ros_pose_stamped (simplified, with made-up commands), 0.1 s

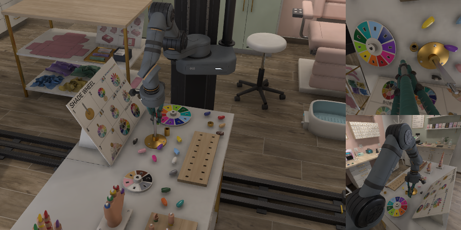R 455 -196 51, -27 7 -96, 86 46 -21, 12. Base. Camera 1769 -139 985, -82 1 -57, 1 100 1
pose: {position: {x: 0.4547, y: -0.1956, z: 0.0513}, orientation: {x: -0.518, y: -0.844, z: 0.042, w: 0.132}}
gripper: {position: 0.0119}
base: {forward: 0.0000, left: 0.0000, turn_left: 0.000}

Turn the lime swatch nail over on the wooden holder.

pose: {position: {x: 0.4801, y: -0.1671, z: 0.0678}, orientation: {x: -0.602, y: -0.785, z: 0.122, w: 0.078}}
gripper: {position: 0.0001}
base: {forward: 0.0000, left: -0.0001, turn_left: 0.000}
